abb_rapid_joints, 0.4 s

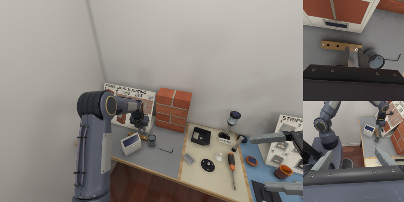R joints -31 -13 -32 101 29 92 89, 304 -171 443, -1 83 -55, 100 2 0, 110. L joints 0 43 -13 82 -8 44 -2, 580 280 92, 16 -6 -98, 6 -100 7, 22. Torso joints 517. Base. Camera 55 29 746, 76 27 -59, 33 -94 0
T_ROB_R: MoveAbsJ [-30.9,-13.5,-32.2,100.6,29.3,91.7,89.2], vmax, fine, tool0;
T_ROB_R: g_MoveTo 110.0;
T_ROB_L: MoveAbsJ [0.3,43.3,-12.9,81.5,-8.0,43.9,-1.6], vmax, fine, tool0;
T_ROB_L: g_MoveTo 21.7;
Set_torso [517.2];
Set_base [0.0,0.0,0.0];

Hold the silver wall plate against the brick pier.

T_ROB_R: MoveAbsJ [-30.9,-13.6,-32.2,100.6,29.3,91.7,89.2], vmax, fine, tool0;
T_ROB_L: MoveAbsJ [0.6,48.9,-14.4,73.6,-10.6,55.3,-3.7], vmax, fine, tool0;
Set_base [0.2,0.0,0.0];
